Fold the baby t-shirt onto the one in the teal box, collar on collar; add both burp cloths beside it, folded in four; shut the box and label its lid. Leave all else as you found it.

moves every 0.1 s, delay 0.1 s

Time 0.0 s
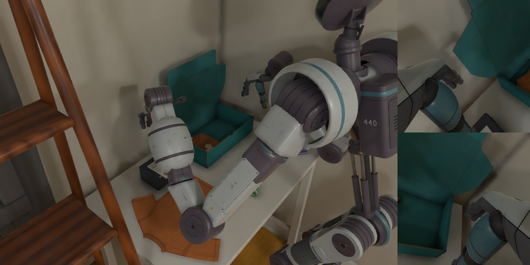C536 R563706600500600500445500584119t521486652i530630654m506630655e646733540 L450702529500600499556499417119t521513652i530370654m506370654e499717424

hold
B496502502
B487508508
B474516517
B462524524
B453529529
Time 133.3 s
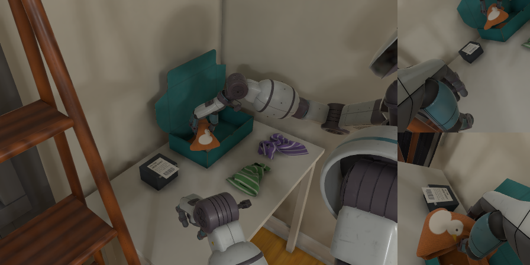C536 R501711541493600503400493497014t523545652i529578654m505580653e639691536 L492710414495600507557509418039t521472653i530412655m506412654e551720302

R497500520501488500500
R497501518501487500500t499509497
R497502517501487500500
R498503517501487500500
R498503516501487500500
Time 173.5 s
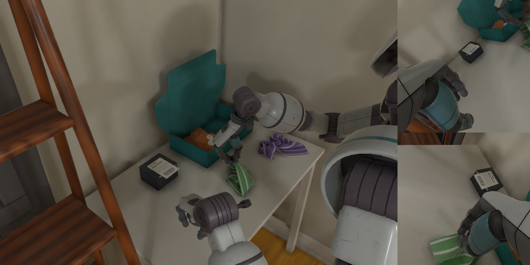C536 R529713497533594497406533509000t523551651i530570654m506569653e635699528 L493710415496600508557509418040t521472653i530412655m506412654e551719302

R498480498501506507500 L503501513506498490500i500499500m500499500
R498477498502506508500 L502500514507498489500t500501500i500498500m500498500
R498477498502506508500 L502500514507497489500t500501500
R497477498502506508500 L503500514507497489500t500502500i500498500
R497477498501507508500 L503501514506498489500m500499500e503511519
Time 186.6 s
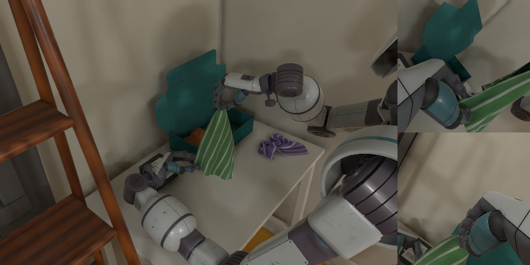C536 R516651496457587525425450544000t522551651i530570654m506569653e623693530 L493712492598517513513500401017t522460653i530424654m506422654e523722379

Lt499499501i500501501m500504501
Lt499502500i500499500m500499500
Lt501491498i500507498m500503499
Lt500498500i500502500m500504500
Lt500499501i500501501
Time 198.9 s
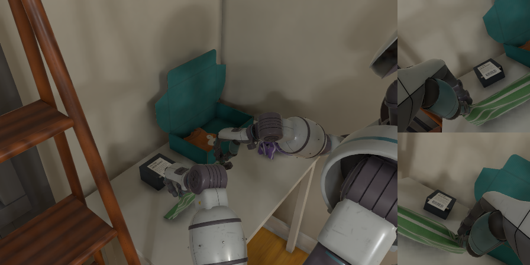C536 R519712498476597504425479563000t522551651i530570654m506569653e651716512 L480706448491597522575521437000t522449654i533437655m506437655e526717321

R510510492500501498500e507502498 L512512492499500499500
R510510492500500498500 L511512491498500498500
R510510493499500498500 L510512491
R509511492499500498500 L511512491499500498500
R509510492499500498500 L511511491499500499500
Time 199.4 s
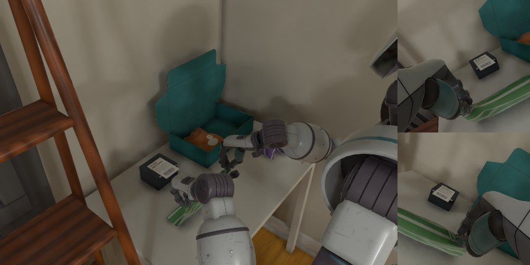C536 R524718493479598503425482564000t522551651i530570654m506569653e655718511 L485713443493598520575518436000t522449654i533437655m506437655e531717314

R510510492500500497500 L511511491498500499500
R510510492 L511511491
R510510492499500498500 L511511492499500498500
R510510492499500498500 L511511491499500498500
R510509492500500498500 L512511491499500498500
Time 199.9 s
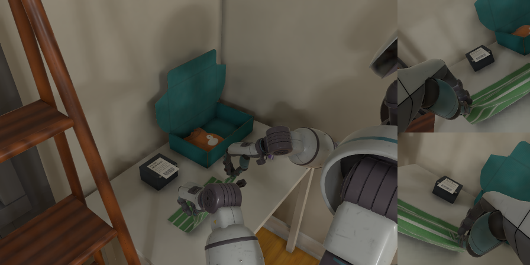C536 R530724488483599502424486564000t522551651i530570654m506569653e660720507 L492719438496598518576515436000t522449654i533437655m506437655e539717307

R510509491500500498500e507501498 L512511490
R511509491500500498500e507501498 L512510491499500499500
R511508491500501498500e507502497 L512510491498500499500
R511508491500501497500 L512510491498500498500
R511508491 L512509490
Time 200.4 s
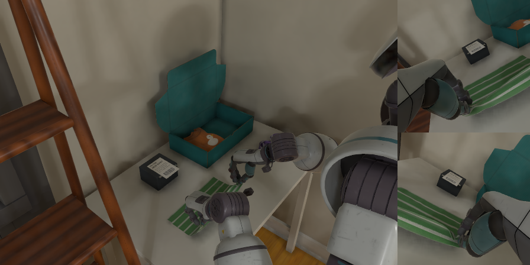C536 R535728484486599502424488564000t522551651i530570654m506569653e663721506 L498725433497599516576512436000t522449654i533437655m506437655e544717302

R511508491499500498500 L512510490499500499500
R511508491499500498500 L512509490499500499500
R509506493500500498500 L510507492499500499500
R507504494 L507505495499500499500
R504502497 L503503498
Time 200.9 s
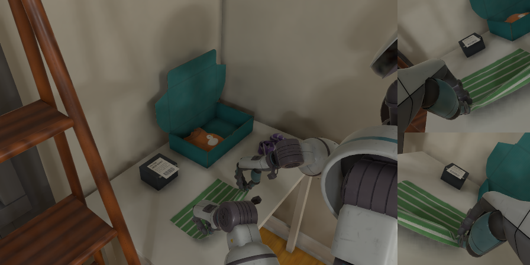C536 R541732479489599501424491565000t522551651i530570654m506569653e666722503 L504729428499599514576510436000t522449654i533437655m506437655e550715296

R501501499 L501501499
hold
hold
hold
hold
R498500502499500498500 L497500503499500499500
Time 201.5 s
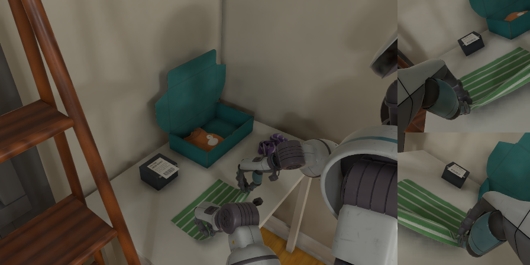C536 R542733478490599502424491565000t522551651i530570654m506569653e667722503 L504730427500599514576509436000t522449654i533437655m506437655e551715295

R495500504498500497500 L493500505498500498500
R492501507497500496500 L489500509496500496500
R490501509496500495500 L486500511495500495500
R489501510495500494500 L485499512494500495500
R489501509495500494500e482497506 L485500511494500495500
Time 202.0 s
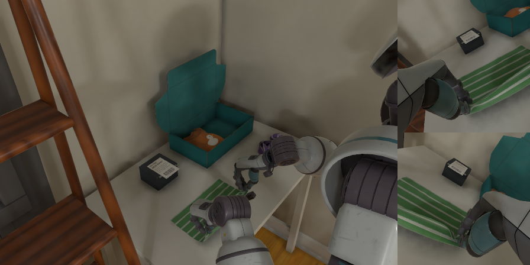C536 R539733481496600497424498565000t522551651i530570654m506569653e662722504 L501730430505600509576502435000t522449654i533437655m506437655e543716302

R489501509495500494500 L486500511494500495500
R489500509495500494500 L486500511495500495500
R489501509495500494500 L486500511495500494500
R490502509496500494500 L486500511494500494500
R490502509496500495500 L485501512494500495500
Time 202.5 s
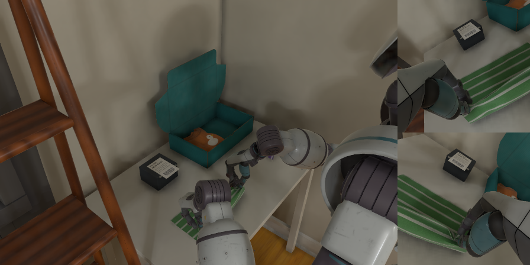C536 R534733485507599487425513564000t522551651i530570654m506569653e652721506 L494730436514599498576488436000t522449654i533437655m506437655e531718316

R489502509496500495500 L486502512495500495500
R489504509495500494500 L486503511495500495500
R489504509495500494500 L486505510495500495500
R490505509496500494500 L486507511495501495500
R490506509496500495500 L487508511495501495500
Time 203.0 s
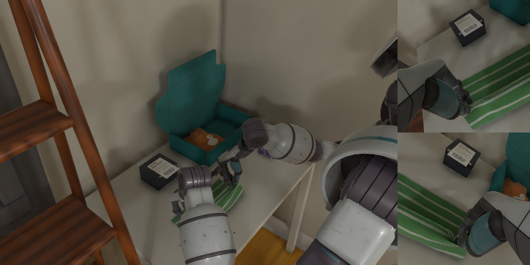C536 R529735489517596479427527563000t522551651i530570654m506569653e644720507 L487731442524596488574474438000t522449654i533437655m506437655e522718329

R490506509496500495500 L487508511496500495500
R490506508496500495500 L487509510495500495500
R490506508495500494500 L487509510495500495500
R490506508495500494500 L487509510495500495500
R490507509495500494500e485494504 L487510510496500494500
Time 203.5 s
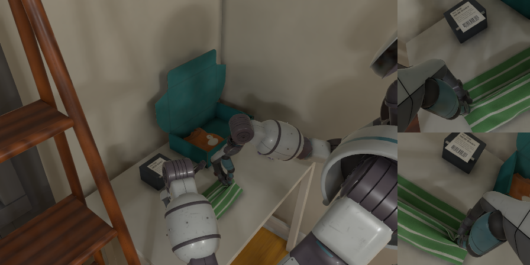C536 R524738494528591470430541559000t522551651i530570654m506569653e634718507 L481736448534591478570460441000t522449654i533437655m506437655e515716343

R490506508496500495500 L487509509496500495500
R492505506497500496500 L490508507496500496500
R495504504497500497500 L493506505497500497500
L497503502
hold
